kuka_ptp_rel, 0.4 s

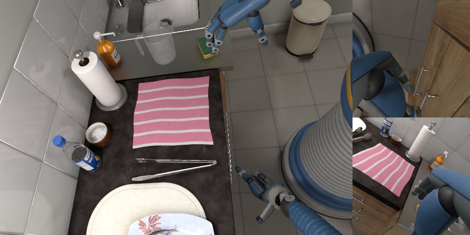R joints 157 -2 8 134 22 16 -15, 564 -205 1029, 0 0 -100, 100 0 0, 154, tips 26 -17 196, 37 167 199, 7 168 200, -22 168 194. L joints 50 41 68 84 -45 3 119, 580 138 530, 63 -76 -18, 27 -1 96, 23, tips 27 -41 198, 28 -110 200, 10 -69 120, -18 -65 107. Torso joints 287. Camera 645 491 1774, 18 -48 -86, -98 0 -20

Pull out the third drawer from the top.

L: PTP_REL {A1 -8.06, A2 -3.68, A3 14.98, A4 -9.20, A5 -3.10, A6 -10.62, A7 -8.84}
L: GRIP(10.9)
L: SET_thumb({thumb_x -0.1, thumb_y -7.3, thumb_z 0.0})
L: SET_index({index_x 0.8, index_y 7.6, index_z 0.2})
